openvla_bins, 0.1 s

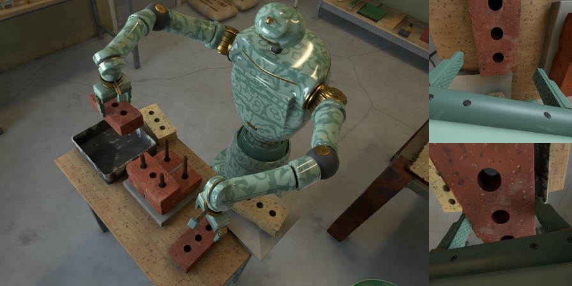R -351 -128 1062, -18 55 82, -71 50 -50, 92. L -21 250 954, -18 57 80, -50 -76 42, 109. Base. Camera 1762, 9 -62 -78

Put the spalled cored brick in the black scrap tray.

122 136 143 128 128 128 189 125 133 133 131 127 115 253 128 128 128
